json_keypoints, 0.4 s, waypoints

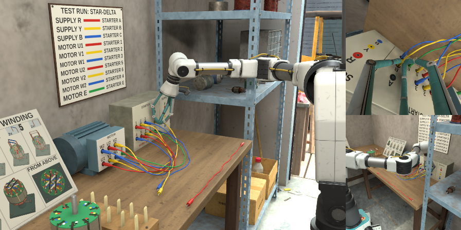R 734 -412 95, 36 -2 -93, -8 100 -5, 4, tips 0 -13 197, 6 4 197, -2 4 197. Base. Camera 74 900 533, 40 -88 -27, -91 -41 -1
{"arm": {"points": [691.5, -409.9, 207.0, 735.1, -424.3, 95.5, 733.2, -400.4, 94.3], "thumb": [0.0, -12.9, 197.0], "index": [6.2, 4.3, 196.7], "middle": [-1.9, 4.4, 197.0]}, "base": [0.0, 0.0, 0.000]}

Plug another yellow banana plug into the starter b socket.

{"arm": {"points": [691.1, -408.4, 206.0, 735.8, -426.0, 94.9, 733.0, -395.2, 93.2], "thumb": [0.0, -15.7, 197.2], "index": [10.0, 6.5, 197.0], "middle": [-3.9, 6.2, 197.3]}, "base": [0.1, 0.1, 0.000]}
